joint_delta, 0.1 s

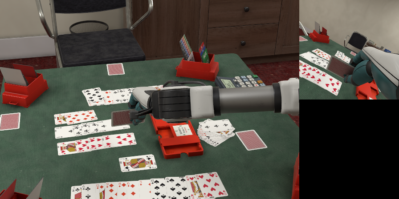R joints -60 97 -84 77 36 60 91, 943 -6 84, 19 -37 -91, 7 -92 39, 0, tips 15 41 125, 24 53 125, 7 52 126, -10 43 56. Camera 1094 1007 735, -16 -85 -50, -98 19 0

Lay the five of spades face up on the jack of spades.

R498514498431488585569500t500509497i499496499m499495498r500500500
